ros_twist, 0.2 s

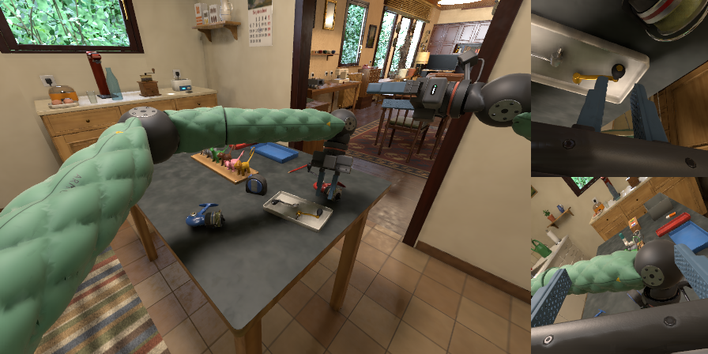R 670 -329 342, 76 65 -7, 58 -72 -38, 110. L 687 -234 64, -37 24 -90, -53 -85 0, 26. Camera 151 -14 428, 87 -7 -48, -8 -100 0

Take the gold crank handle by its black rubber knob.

right_twist: {linear: {x: 0.000, y: 0.000, z: 0.000}, angular: {x: 0.00, y: 0.00, z: 0.00}}
right_gripper: {position: 0.110}
left_twist: {linear: {x: -0.034, y: 0.028, z: -0.079}, angular: {x: 0.00, y: 0.00, z: 0.00}}
left_gripper: {position: 0.026}
